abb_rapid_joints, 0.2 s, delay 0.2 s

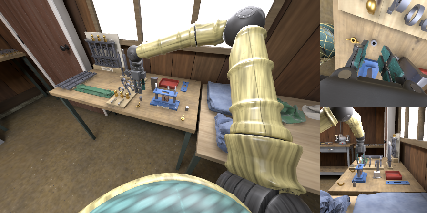R joints 127 31 51 97 -60 -71 1, 772 -134 98, 0 0 -100, 76 -65 0, 38. Torso joints 458. Base. Head -21 42. Camera 128 -30 513, 69 -27 -67, -37 -93 0
MoveAbsJ [127.0,31.3,51.4,97.2,-59.9,-71.5,0.6], vmax, fine, tool0;
g_MoveTo 37.9;
Set_torso [458.5];
Set_base [0.0,0.0,0.0];
Set_head [-21.5,42.3];

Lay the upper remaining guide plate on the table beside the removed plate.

MoveAbsJ [133.1,38.7,50.3,102.8,-59.5,-75.4,-1.2], vmax, fine, tool0;
g_MoveTo 67.9;
